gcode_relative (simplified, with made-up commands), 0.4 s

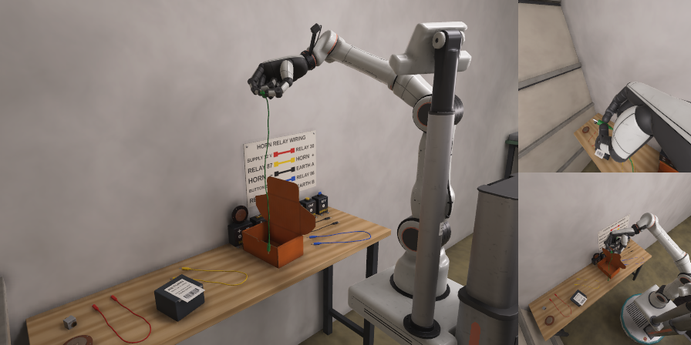R 425 314 673, -34 66 -66, 83 54 11, 0, tips 25 53 154, 26 78 157, 9 64 89, -15 61 80, -32 60 72. Base. Camera -528 894 761, 83 -48 -28, -51 -86 -5

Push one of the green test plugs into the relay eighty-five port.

G4 P0
